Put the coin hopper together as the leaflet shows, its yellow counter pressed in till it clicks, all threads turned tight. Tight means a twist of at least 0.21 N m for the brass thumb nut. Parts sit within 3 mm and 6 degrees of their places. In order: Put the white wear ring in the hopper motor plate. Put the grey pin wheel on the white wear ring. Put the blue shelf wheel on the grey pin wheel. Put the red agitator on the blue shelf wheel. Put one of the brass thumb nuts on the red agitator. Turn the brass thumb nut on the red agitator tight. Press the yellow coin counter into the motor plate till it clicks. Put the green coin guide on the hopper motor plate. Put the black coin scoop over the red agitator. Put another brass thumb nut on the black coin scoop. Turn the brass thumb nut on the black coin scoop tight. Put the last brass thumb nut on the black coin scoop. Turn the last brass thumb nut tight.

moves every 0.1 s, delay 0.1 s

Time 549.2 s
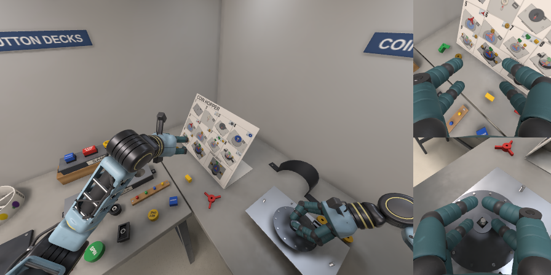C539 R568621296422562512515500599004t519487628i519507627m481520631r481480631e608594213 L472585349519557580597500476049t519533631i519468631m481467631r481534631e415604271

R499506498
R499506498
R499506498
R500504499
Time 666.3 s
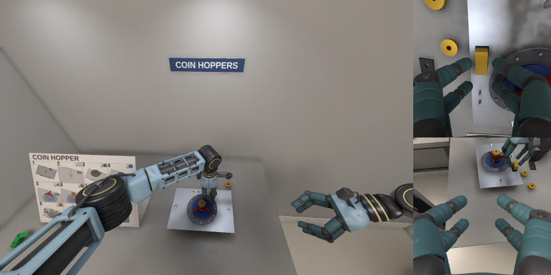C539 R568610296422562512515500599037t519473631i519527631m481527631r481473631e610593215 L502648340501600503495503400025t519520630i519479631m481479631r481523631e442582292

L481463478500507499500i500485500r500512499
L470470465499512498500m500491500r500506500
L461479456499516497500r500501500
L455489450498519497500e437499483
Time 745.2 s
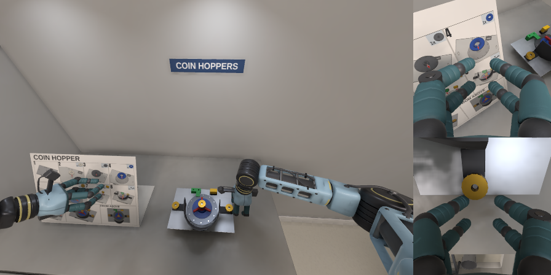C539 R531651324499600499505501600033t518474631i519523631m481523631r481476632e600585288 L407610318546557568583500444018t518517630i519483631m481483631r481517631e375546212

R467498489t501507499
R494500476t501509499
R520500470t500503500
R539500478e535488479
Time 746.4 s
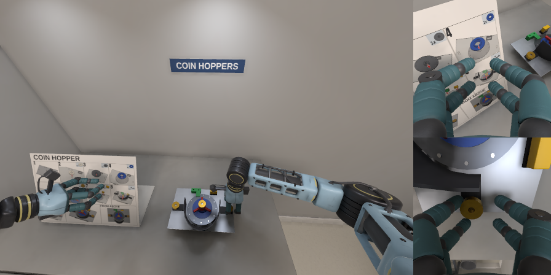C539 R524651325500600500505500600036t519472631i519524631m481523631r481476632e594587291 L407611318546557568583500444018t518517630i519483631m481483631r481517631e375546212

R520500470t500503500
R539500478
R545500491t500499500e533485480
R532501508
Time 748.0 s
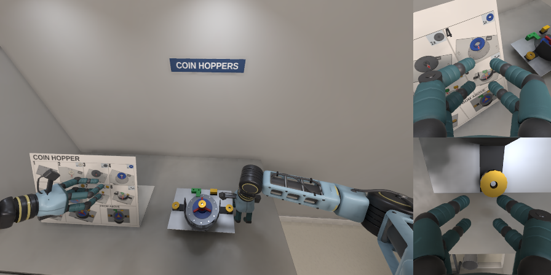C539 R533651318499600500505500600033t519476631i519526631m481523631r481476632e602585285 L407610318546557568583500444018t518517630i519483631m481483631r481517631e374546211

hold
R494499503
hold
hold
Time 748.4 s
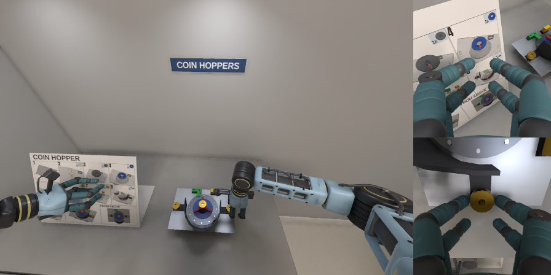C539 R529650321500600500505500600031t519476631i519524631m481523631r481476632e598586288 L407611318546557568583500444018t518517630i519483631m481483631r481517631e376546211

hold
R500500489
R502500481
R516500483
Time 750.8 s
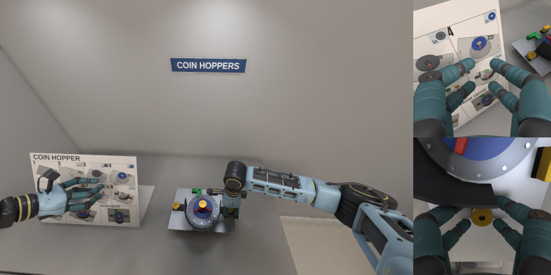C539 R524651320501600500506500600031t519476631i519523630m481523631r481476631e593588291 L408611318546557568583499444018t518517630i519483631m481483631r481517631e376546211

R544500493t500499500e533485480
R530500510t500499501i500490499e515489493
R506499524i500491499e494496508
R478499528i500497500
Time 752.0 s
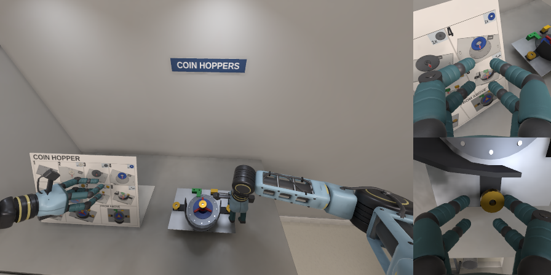C539 R531651317500600501506499600040t519477631i519533632m481523631r481476631e599586287 L408610317546557568583500444018t518517630i519483631m481483631r481517631e375546211

R506499524i500491499
R478500528i500497500e474503521
R460500521
R460500503i500501500
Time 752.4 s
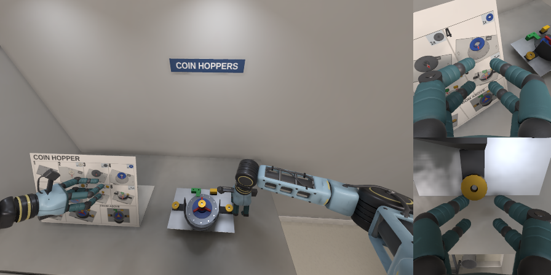C539 R531651324500600499506501600034t518473631i519523631m481523631r481476631e599585288 L407610318546557568583500444018t518517630i519483631m481483631r481517631e375546212

R470498488t501508499
R497499475t500509499
R522500470t500503500
R540500479t499500500
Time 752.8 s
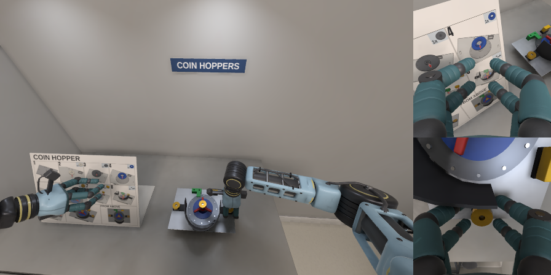C539 R524651320501600500506500600031t519477631i519524631m481523631r481475631e593587291 L407611318546557568583499444018t518517630i519483631m481483631r481517631e376546211

R544500493t500499500
R529500510i500490498
R506499524i500491499
R478499528i500497499
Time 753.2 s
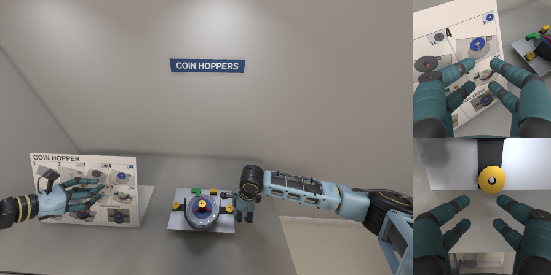C539 R535651319500600500506500600033t519476631i519525631m481523631r481475631e602585285 L407610318546557568583500444018t518517630i519483631m481483631r481517631e374546212

R460500521e464508525
R460500503i500501500e469508519
R470499488e483505510
R497500475t500509499
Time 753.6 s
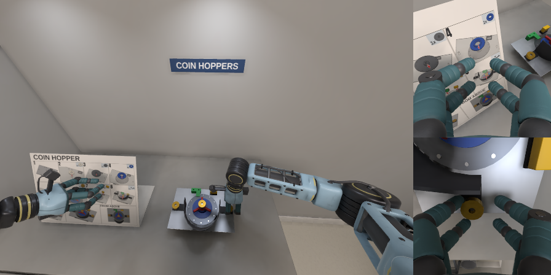C539 R524651324500600500505500600035t518472631i519524631m481523631r481475631e593587292 L407610318546557568583500444018t518517630i519483631m481483631r481517631e375546212

R522500470t500503499
R540499479t500501500
R544499493t500499500
R529500510i500490499
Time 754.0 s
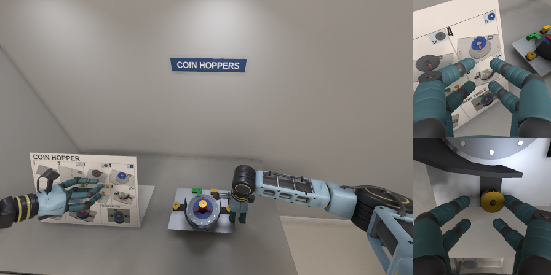C539 R530651317500600501506499600040t519477631i519533632m481523631r481475631e599586288 L408610317546557568583500444018t518517630i519483631m481483631r481517631e376546211

R506500524i500491499
R478500528i500497500
R460500521
R460499503
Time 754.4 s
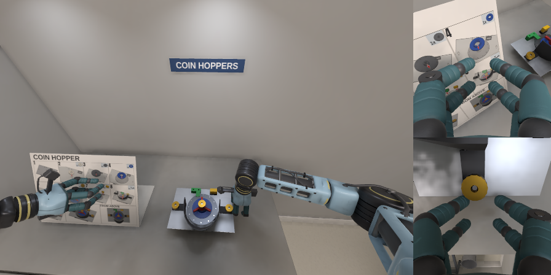C539 R531651324500600499506501600034t518473631i519524631m481523631r481475631e599585288 L407610318546557568583500444018t518517630i519483631m481483631r481517631e375546212

R470498488
R497499475t501509499e507499495
R522500470t500503500
R540500479t500501500
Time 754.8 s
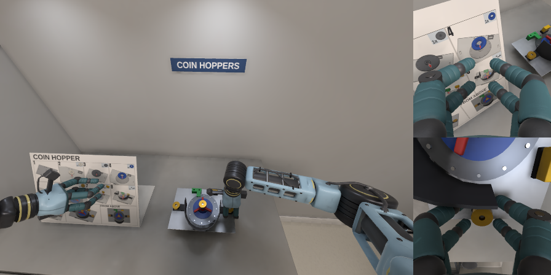C539 R524651320501600500506500600031t519477631i519524631m481523631r481475631e593588291 L408611318546557568583499444018t518517630i519483631m481483631r481517631e376546211

R544500493t500499500
R530501510i500490498
R506500524i500491498
R478500528i500497499
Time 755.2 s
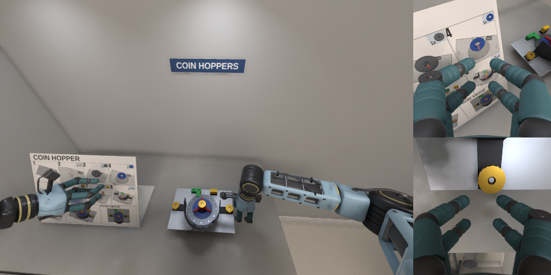C539 R535651319500600500506500600033t519476631i519525631m481523631r481475631e602584285 L407610318546557568583500444018t518517630i519483631m481483631r481517631e374546212

R460499521
R460499503i500501500
R470498488
R497500475t500509498e507499496
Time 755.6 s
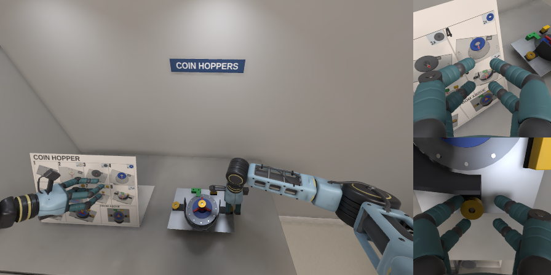C539 R524651324500600500505500600035t519472632i519524631m481523631r481475631e593587292 L407610318546557568583500444018t518517630i519483631m481483631r481517631e375546212

R522500470t500503499
R540500479t500501500
R544499493t500499500
R529500510i500490499
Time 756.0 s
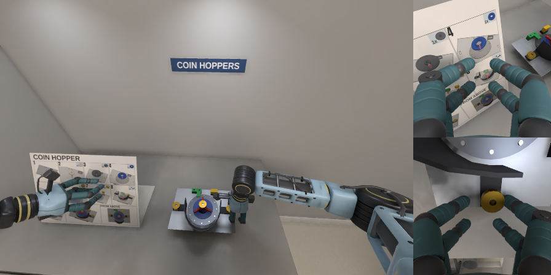C539 R531651317500600501506499600040t519477631i519533632m481523631r481475631e599586288 L408610317546557568583500444018t518517630i519483631m481483631r481517631e375546211

R506500524t500499500i500491499
R478500528i500497500
R463500521
R475499502
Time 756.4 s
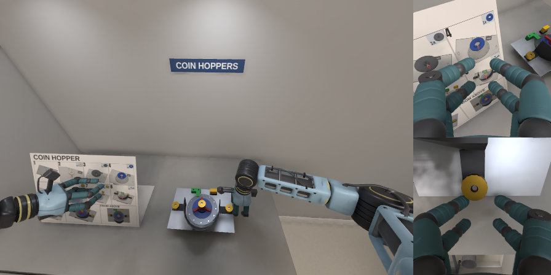C539 R531651324500600499506500600034t518473631i519524631m481523631r481475631e599585288 L407610318546557568583500444018t518517630i519483631m481483631r481517631e375546212

R495498488t501507499
R508499485t501510499
Rt500508499
Rt500503500
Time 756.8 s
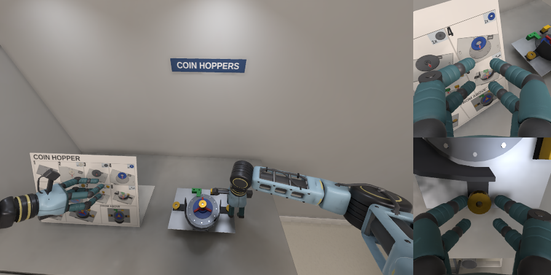C539 R528651321500600500505500600031t519476631i519524631m481523631r481475631e597586289 L407610318546557568583500444018t518517630i519483631m481483631r481517631e375546211

Rt500499500
hold
hold
R500500489
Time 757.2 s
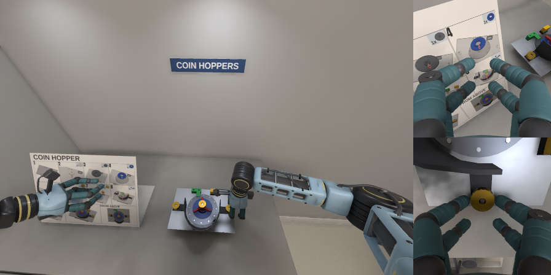C539 R529651321500600500506500600031t519477631i519524631m481523631r481475631e598586289 L407610318546557568583500444018t518517630i519483631m481483631r481517631e375546211

R502500481
R515500484
R527501494
R522501510i500490498e511491495
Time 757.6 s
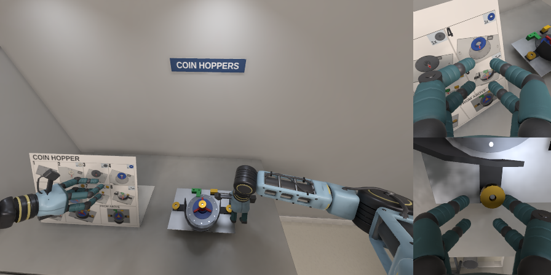C539 R531651317500600501506499600039t519476631i519532632m481523631r481475631e600586287 L407610317546557568583500444018t518517630i519483631m481483631r481517631e375546211

R505500524
R479499528i500498499
R461500521
R460499503500500500500i500501500
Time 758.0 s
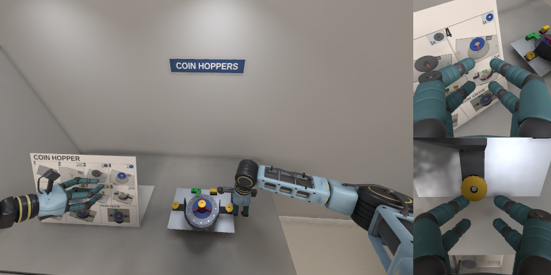C539 R531652324500600499506501600034t518473631i519523630m481523631r481475631e599585289 L407610318546557568583500444018t518517630i519483631m481483631r481517631e374546212

R469498488
R496499475t500509499i500501501
R522500470t500503500
R541500479t500501500
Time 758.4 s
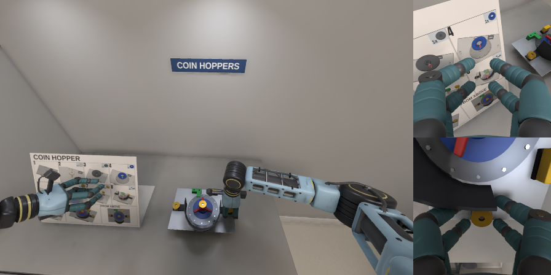C539 R524651320500600500506500600031t519477631i519524631m481523631r481475631e593588291 L408611318546557568583499444018t518517630i519483631m481483631r481517631e376546211

R544500493t500499500
R529501510i500490498
R506500524e494496508
R478499528i500497499e474503521
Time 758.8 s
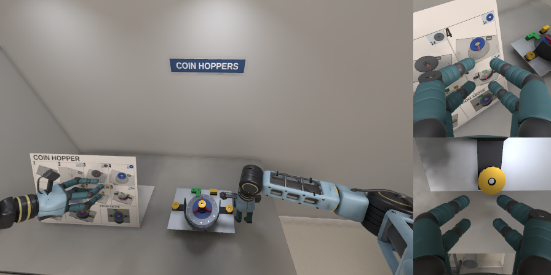C539 R534652319500600500506500600033t519476631i519525631m481523631r481475631e602585285 L407610318546557568583500444018t518517630i519483631m481483631r481517631e374546212

R460499521e464507525
R460499503
R470499488t501508499
R496500476t501509499
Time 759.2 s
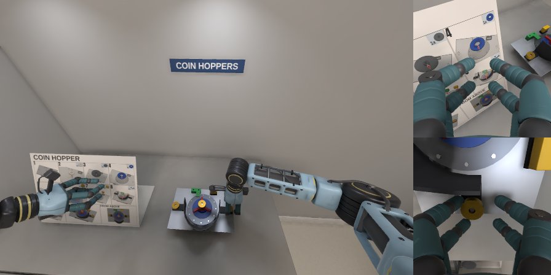C539 R524651325500600499505501600035t518472631i519524631m481523631r481475631e593586292 L407610318546557568583500444018t518517630i519483631m481483631r481517631e375546212

R522500470t500502500
R540499479
R544499493
R532501510i500490499
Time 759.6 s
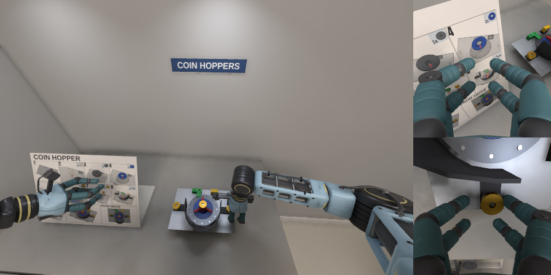C539 R530651317500600501506499600040t519477631i519533632m481523631r481475631e599586288 L408611317546557568583499444018t518517630i519483631m481483631r481517631e376546211

R508500523i500490499
R478500527i500497500
R459500521e464508525
R459499504i500501500
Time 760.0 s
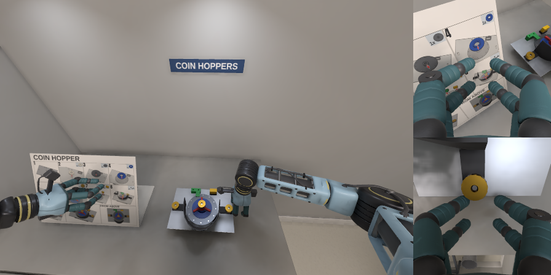C539 R530652324500600499506501600033t518474631i519523631m481523631r481475631e599585288 L407610318546557568583500444018t518517630i519483631m481483631r481517631e374546212

R469498489
R496499476t501509498
R522499470t500503499
R541499478t500501500
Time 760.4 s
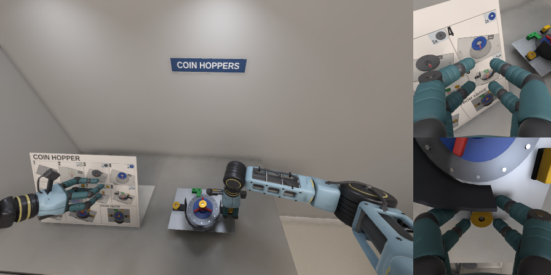C539 R524651320500600500506500600031t519476631i519524631m481523631r481475631e593587292 L408611318546557568583499444018t518517630i519483631m481483631r481517631e376546211

R544500493t500499500
R530501510499500500500i500490498
R506500524t500499500i500490498
R478500527i500497499
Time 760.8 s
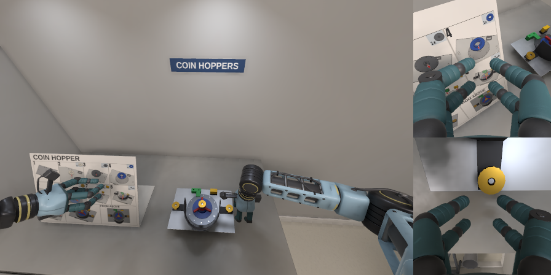C539 R534651319500600500506500600033t519476631i519526631m481523631r481475631e602584286 L407610318546557568583500444018t518517630i519483631m481483631r481517631e374546211

R460499521i500499500e464507525
R460499504
R469498488t501508499
R496499476t501510499
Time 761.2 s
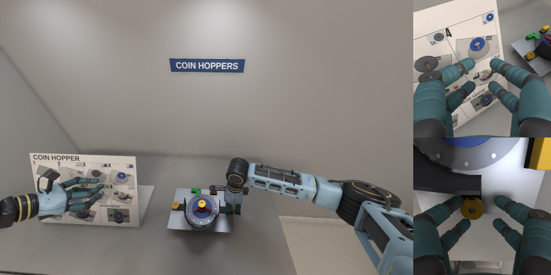C539 R524651325500600499505501600036t518472631i519524631m481523631r481475631e593586292 L407610318546557568583500444018t518517630i519483631m481483631r481517631e375546212

R522500470t500503500
R540499479
R544500493t500499500
R531501510t500499500i500490499
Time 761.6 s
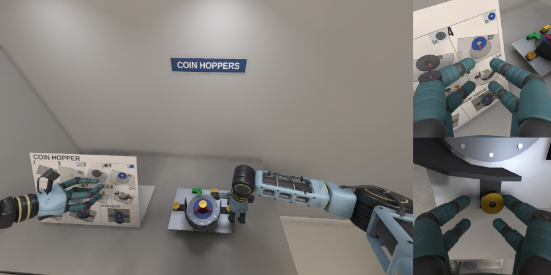C539 R530651317500600500505500600040t518477631i519533632m481523631r481475631e599586288 L408610317546557568583500444018t518517630i519483631m481483631r481517631e376546211

R507500523i500490499
R478500527i500497500
R462499521e465507524
R475499503i500501500e481503513
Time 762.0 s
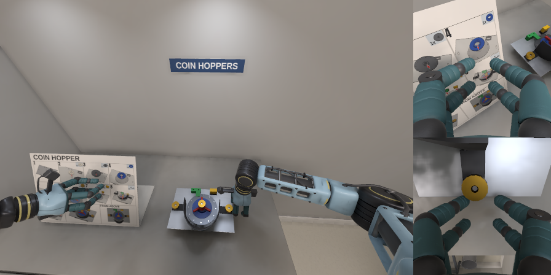C539 R531652324500600499505501600033t518474631i519523631m481523631r481475631e599585288 L407610318546557568583500444018t518517630i519483631m481483631r481517631e374546212

R494498489501498501500t501505499i500503500m500503500r500499500
R507499487501488500500t501508498
R508500493501476500500m500502500
R504500500500467500500t500501500
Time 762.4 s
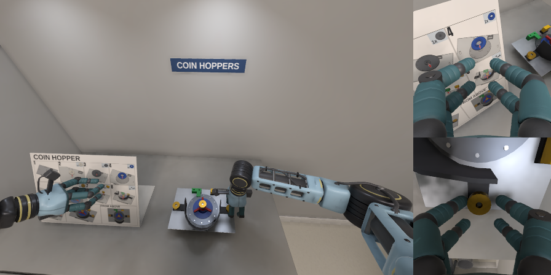C539 R528651322500600500497500600035t519475631i519526631m481526631r481475631e597585290 L407611318546557568583500444018t518517630i519483631m481483631r481517631e375546211

R501500504500464500500
R499499505500462500500t500499501
R498499505500462501500t500499500
R497499504500462501500
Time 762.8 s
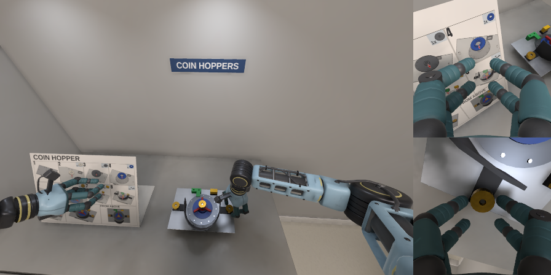C539 R528651323500600500456500590035t519475631i519526631m481526631r481474631e597584291 L407610318546557568583500444018t518517630i519483631m481483631r481517631e375546211

R497500503500464500500
R498500502500474500500
hold
hold
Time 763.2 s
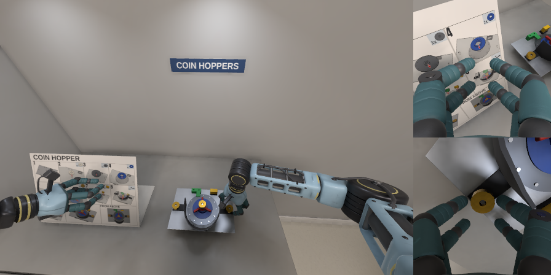C539 R527651324500600500426500567036t519474631i519526631m481526631r481474631e595583292 L407610318546557568583500444018t518517630i519483631m481483631r481517631e375546211

hold
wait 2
R502499500501501500500t500505500i500494500m500494500r500505500
Rt500504499i500494499m500495499r500505499
R501499499t500516495i500475491m500475491r500524491
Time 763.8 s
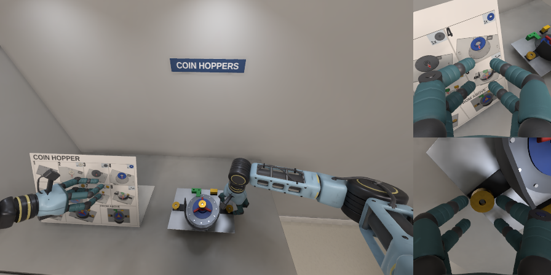C539 R527651325500600500425500566032t519476631i519524631m481524631r481476631e595583292 L407610318546557568583500444018t518517630i519483631m481483631r481517631e375546211

R501499499t500504500i500495500m500495500r500504500
Rt500497501i500502500m500498501r500501501
Rt500502500i500494499m500502502r500498502
Rt500519492i500470486m500477488r500523489
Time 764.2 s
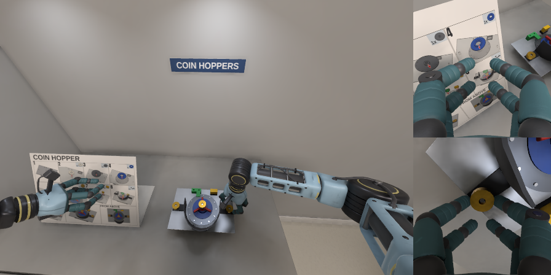C539 R527651325500600500425500566028t519478631i519522631m481514630r481485629e595583292 L407610318546557568583500444018t518517630i519483631m481483631r481517631e375546211

Rt500532483i500454468m500459469r500541470
R501500499500501500500t500536478i500450458m500458462r500542463
R501499498500507500500m500465467r500535467e501497501
R502499496500514500500i500450458m500464467r500536467
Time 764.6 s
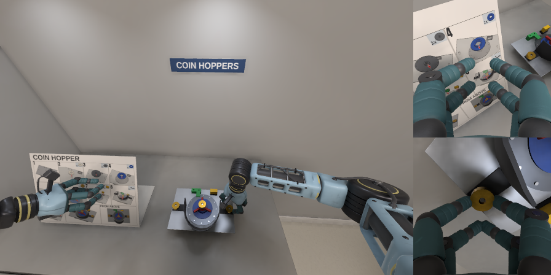C539 R527651325500600500426500567021t518481629i519519630m481504625r481495626e595583292 L407610318546557568583500444018t518517630i519483631m481483631r481517631e375546211

R502499496500519500500t500535479
R502499496500520500500
R502499497500515500500
hold
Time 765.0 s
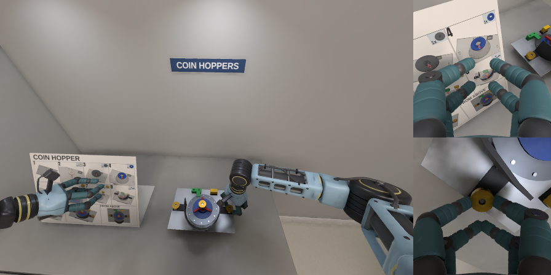C539 R528651324500600501441499581020t518482629i519518630m481504626r481495626e596583292 L407610318546557568583500444018t518517630i519483631m481483631r481517631e375546211

hold
hold
hold
R501499498500508500500
R502499497500515500500
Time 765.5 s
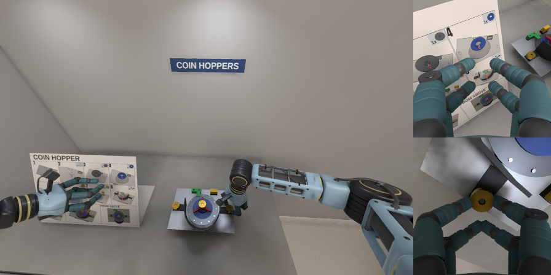C539 R528651324500600501444499583020t517482629i519518630m481504626r481495626e596583292 L407610318546557568583500444018t518517630i519483631m481483631r481517631e375546211

R502499496500520500500
R503499496500522500500
R502499495500523501500
R502499496500522501500
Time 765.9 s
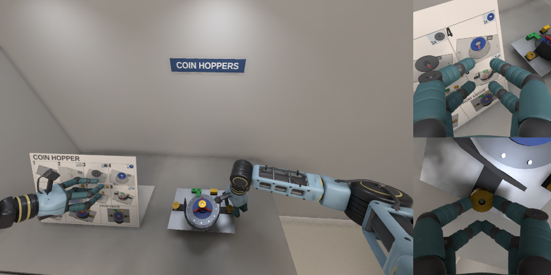C539 R528651323500600501461499592020t517482629i519518630m481504626r481495626e597584291 L407610318546557568583500444018t518517630i519483631m481483631r481517631e375546211

R502499497500516500500
hold
Rt502534479i499450457
R501499499
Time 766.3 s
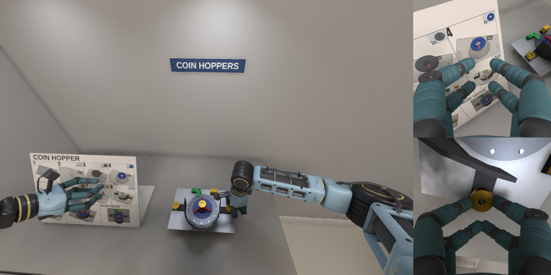C539 R528651322500600501480499598020t517482629i519518630m481504626r481495626e597585290 L407610318546557568583500444018t518517630i519483631m481483631r481517631e375546211

hold
hold
Rt501519492i499469484m500479486r500522486
Rt499500500i500499500m500499500r500499500
Rt500498500i500502500m500502500r500498500
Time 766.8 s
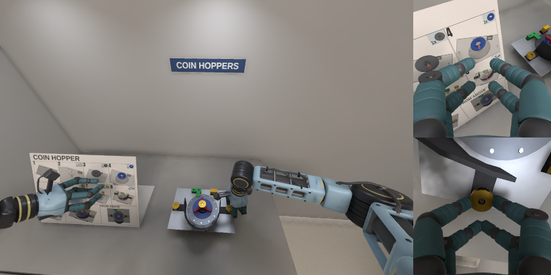C539 R528651322500600501480499598021t517481629i519519630m481504626r481494626e597585290 L407610318546557568583500444018t518517630i519483631m481483631r481517631e375546211

Rt500496500i500504500m500504500r500496500
Rt500496500i500504500m500504500r500497500
Rt500497500
Rm500510502r500492502
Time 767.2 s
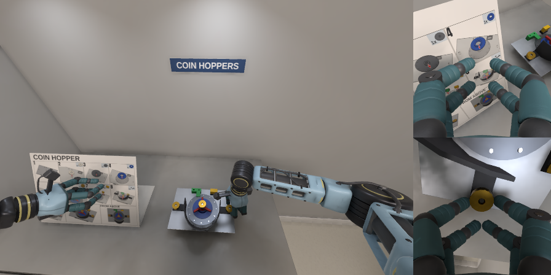C539 R528651322500600501481499598030t517477629i519523631m481508626r481490627e597585290 L407610318546557568583500444018t518517630i519483631m481483631r481517631e375546211

Rt501500501m500513503r500489503
Rt501499501i500501500m500513503r500488503
Rt501499501i500501500m500510503r500491503
Rt501499501r500494502
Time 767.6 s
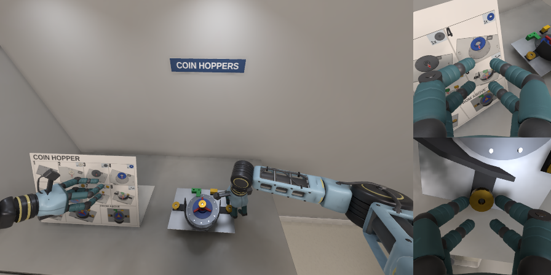C539 R528651322500600501481499598032t518476630i519524631m481520629r481480629e597585290 L407610318546557568583500444018t518517630i519483631m481483631r481517631e375546211

Ri500501500m500504501r500496501
hold
hold
R501487499
R501474499
